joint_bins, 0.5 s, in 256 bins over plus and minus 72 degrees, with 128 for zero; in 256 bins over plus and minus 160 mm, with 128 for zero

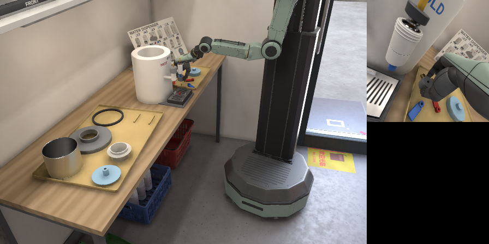R joints 74 2 94 -14 -53 20, 206 -536 871, 0 -14 -99, 0 -99 14, 18, tips 20 30 148, 20 81 149, 8 53 79, -13 50 71. Torso joints 772. Base. Camera 1676 371 1683, -71 -44 -55, -50 86 -4

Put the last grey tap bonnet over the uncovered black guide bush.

122 128 163 128 93 124 6 128 128 128 128 128 128 128 129 126 128 129 126 128 128 128 128
